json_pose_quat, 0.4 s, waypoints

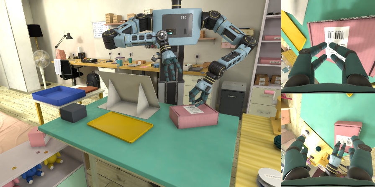R 425 -64 285, 45 23 -86, -87 -9 -48, 112, tips 18 -66 131, 19 66 131, -19 66 131, -19 -66 131. L 402 60 121, 2 -50 -87, -12 86 -50, 4, tips 18 10 131, 19 -10 131, -19 -10 131, -19 15 133. Base. Camera 1327 -213 493, -95 -3 -32, -2 100 -3
{"right": {"position": [0.425, -0.064, 0.285], "rotation": [0.244, -0.733, 0.627, -0.099], "gripper": 0.112, "thumb": [0.018, -0.066, 0.131], "index": [0.019, 0.066, 0.131], "middle": [-0.019, 0.066, 0.131], "ring": [-0.019, -0.066, 0.131]}, "left": {"position": [0.402, 0.060, 0.121], "rotation": [0.007, 0.061, -0.964, 0.258], "gripper": 0.004, "thumb": [0.018, 0.010, 0.131], "index": [0.019, -0.010, 0.131], "middle": [-0.019, -0.010, 0.131], "ring": [-0.019, 0.015, 0.133]}, "base": [0.000, 0.000, 0.000]}

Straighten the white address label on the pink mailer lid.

{"right": {"position": [0.429, -0.068, 0.288], "rotation": [0.241, -0.734, 0.628, -0.097], "index": [0.019, 0.067, 0.131]}, "left": {"position": [0.388, 0.058, 0.092], "rotation": [0.013, 0.058, -0.964, 0.258], "gripper": 0.003, "thumb": [0.019, 0.010, 0.131], "ring": [-0.019, 0.010, 0.131]}}
